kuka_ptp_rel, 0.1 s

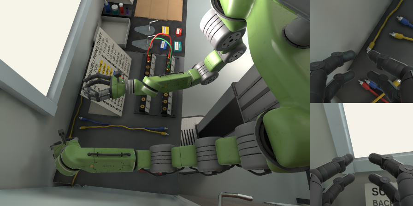R joints -18 -34 43 103 119 30 -40, 583 -127 1105, 99 -4 10, -3 -99 -16, 22, tips 19 -19 147, 18 19 147, -18 19 147, -18 -19 147. L joints -5 30 21 58 49 -95 51, 728 57 933, 43 -38 -82, -89 -34 -31, 18, tips 19 17 146, 18 -17 147, -18 -17 146, -18 17 146. Torso joints 713. Base. Camera 379 247 1776, -7 -38 -92, -99 12 3

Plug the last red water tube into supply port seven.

R: PTP_REL {A1 -0.10, A2 0.40, A3 -0.32, A4 0.03, A5 -0.67, A6 0.28, A7 0.56}
R: GRIP(22.1)
L: PTP_REL {A1 -0.40, A2 1.83, A3 -0.91, A4 -2.16, A5 -0.20, A6 -1.51, A7 -2.14}
